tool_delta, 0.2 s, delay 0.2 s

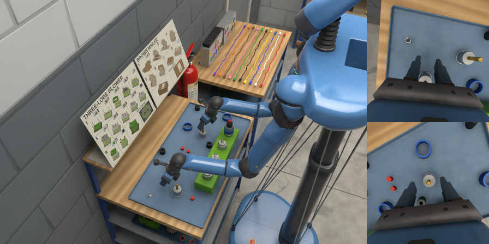R 95 1449 1400, -27 94 21, 62 0 78, 62. L -117 1470 1026, -34 92 16, 43 0 90, 36. Base. Camera 1557, -1 71 70, 100 2 0

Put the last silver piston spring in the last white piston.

R500500500 L535445536503496493500 B500500500
